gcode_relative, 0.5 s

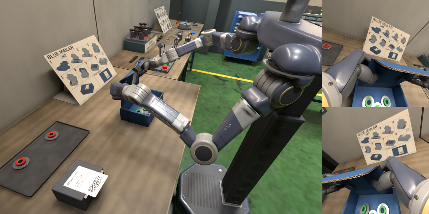R 609 -144 1022, 36 79 -50, 91 -41 1, 4, tips 14 28 123, 20 46 124, 5 48 124, -12 51 121, -29 55 110. L 632 -4 1023, 7 -87 -50, -100 -8 0, 4, tips 13 -30 123, 20 -48 124, 2 -50 124, -13 -54 120, -28 -88 110. Base. Camera 379 710 1481, 7 -79 -61, -99 -14 8

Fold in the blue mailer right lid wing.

T1 G91 G1 X-23.2 Y4.7 Z-4.1 A-2.3 B-14.4 C0.2 S0.0
T2 G91 G1 X-22.9 Y3.9 Z-1.0 A-2.8 B-14.3 C0.8 S0.0
T2 M100 (index) 0.6 -5.9 3.1
